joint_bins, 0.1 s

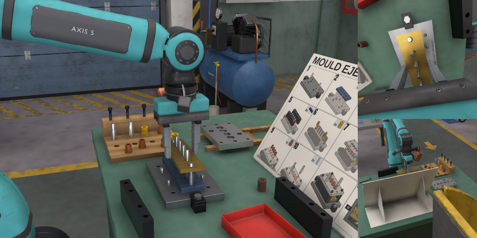R joints 0 -26 130 0 76 -91, 385 -2 83, 0 0 -100, -100 -2 0, 52. Camera 171 -744 431, 26 91 -34, 96 -27 -1

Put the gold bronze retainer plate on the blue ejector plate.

128 128 129 128 127 128 97
